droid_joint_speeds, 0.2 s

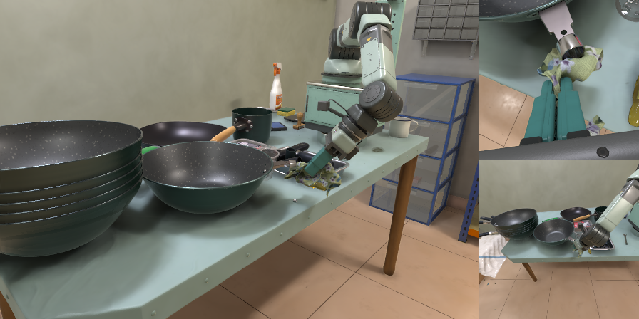R joints -38 73 -3 57 -42 61 -61, 580 236 798, 34 -52 -78, -84 -54 0, 6. Camera 1301 689 1110, -67 -66 -33, -70 71 2

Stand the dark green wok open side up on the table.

[-0.07, 0.37, -0.17, -0.60, -0.28, 0.08, -0.29, 0.92]
